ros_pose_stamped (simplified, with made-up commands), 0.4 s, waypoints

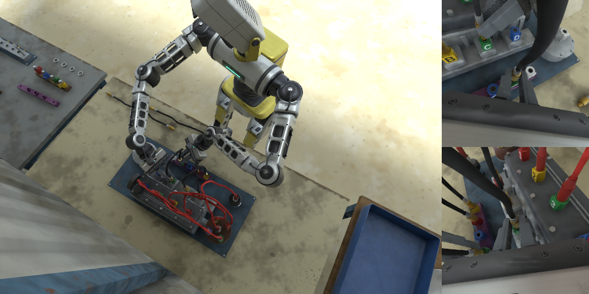R 545 55 106, -2 76 -66, 100 3 0, 14. L 450 24 86, 69 -30 -66, -39 -92 0, 14. Base. Camera 613 421 1176, -28 -27 -92, -70 71 1
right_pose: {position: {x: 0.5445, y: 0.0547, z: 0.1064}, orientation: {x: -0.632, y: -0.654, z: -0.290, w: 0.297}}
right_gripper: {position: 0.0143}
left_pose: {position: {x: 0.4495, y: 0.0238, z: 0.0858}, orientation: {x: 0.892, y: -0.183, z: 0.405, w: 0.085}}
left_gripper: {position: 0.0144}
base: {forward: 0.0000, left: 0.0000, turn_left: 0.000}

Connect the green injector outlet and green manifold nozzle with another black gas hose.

right_pose: {position: {x: 0.5438, y: 0.0539, z: 0.0935}, orientation: {x: -0.634, y: -0.654, z: -0.286, w: 0.297}}
right_gripper: {position: 0.0000}
left_pose: {position: {x: 0.4487, y: 0.0246, z: 0.0744}, orientation: {x: 0.895, y: -0.185, z: 0.398, w: 0.080}}
left_gripper: {position: 0.0002}
